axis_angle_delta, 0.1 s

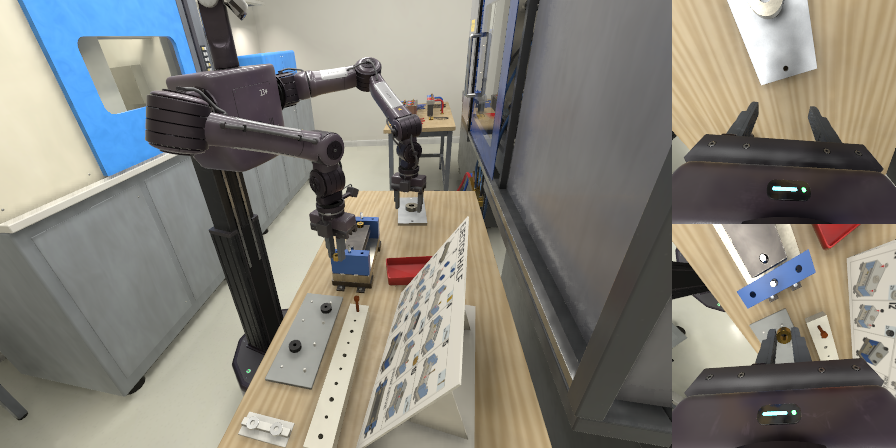R 445 -161 153, 0 0 -100, 99 -12 0, 21. L 510 261 95, 0 0 -100, 100 -7 0, 72. Base. Camera 806 -739 624, -45 75 -49, 88 47 -10

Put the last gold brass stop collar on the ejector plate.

right position: -0.3 4.9 1.3; rotation: 0.00 0.00 1.00 10.0; gripper: 0.0
left position: 0.0 0.0 -0.1; rotation: -0.15 -0.99 0.08 0.1
base: 0.0 0.0 0.0
